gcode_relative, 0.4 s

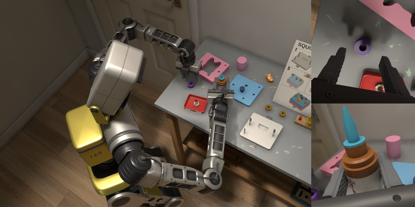R 541 116 106, 50 86 -10, 87 -50 0, 43. L 432 229 65, 0 0 -100, 70 -71 0, 55. Base. Camera 100 -748 1409, 8 56 -82, 92 -35 -15

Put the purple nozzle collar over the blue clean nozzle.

T1 G91 G1 X0.0 Y0.0 Z0.0 A0.0 B0.0 C0.0 S31.7
T2 G91 G1 X-0.8 Y-0.7 Z-17.5 A0.0 B0.2 C0.3 S47.9
